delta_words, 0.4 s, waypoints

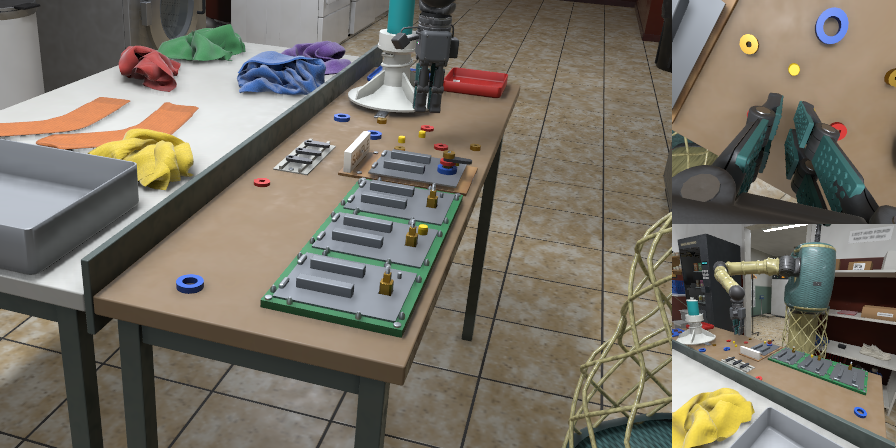R 207 428 1520, 0 100 -1, -5 1 100, 15. Camera 515, 2 42 91, 100 -5 0

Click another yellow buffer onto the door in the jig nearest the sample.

R right 4 down 18 away 42 cw 6
